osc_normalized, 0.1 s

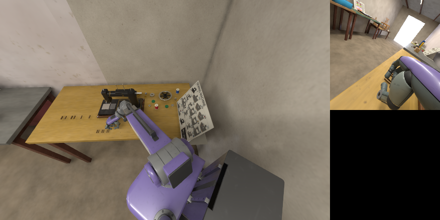R 573 -17 844, -4 27 -96, 59 78 19, 0, tips 18 34 104, 18 62 105, 6 36 87, -8 31 78, -18 32 71. Base. Head -55 53. Camera -2 110 1669, 34 -49 -80, -82 -57 0

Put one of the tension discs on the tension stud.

[0.049, -0.035, 0.015, -0.047, 0.009, -0.053, 0.75, -0.001, -0.022, -0.006, -0.001, 0.022, 0.000, 0.000, 0.000, 0.000, 0.000, 0.000, 0.000, 0.000, 0.000, 0.000, 0.000, 0.000, 0.000, 0.000, 0.000]
